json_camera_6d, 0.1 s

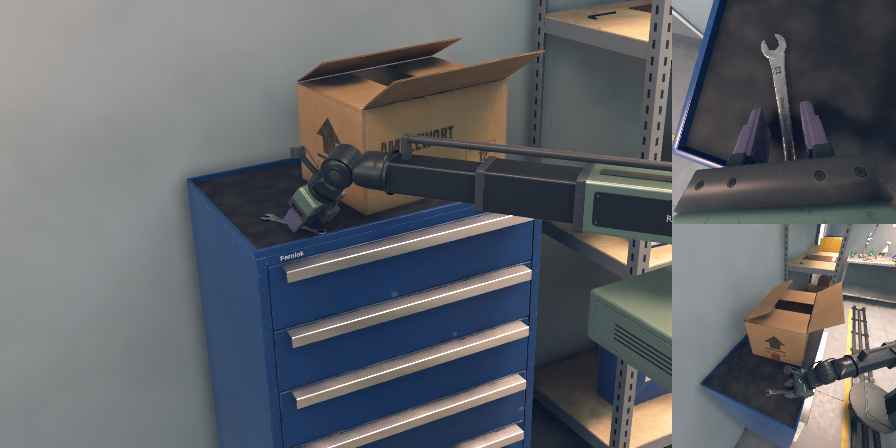R -72 -11 1781, -46 53 71, 65 -34 68, 36. Camera 730, -5 -91 -40
{"arm": {"position": [-0.072, -0.011, 1.781], "rotation": [-0.605, -0.774, 0.189, 0.648, -0.341, 0.681], "gripper": 0.036}}

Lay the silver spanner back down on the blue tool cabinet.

{"arm": {"position": [-0.073, -0.028, 1.774], "rotation": [-0.605, -0.774, 0.188, 0.648, -0.341, 0.681], "gripper": 0.036}}
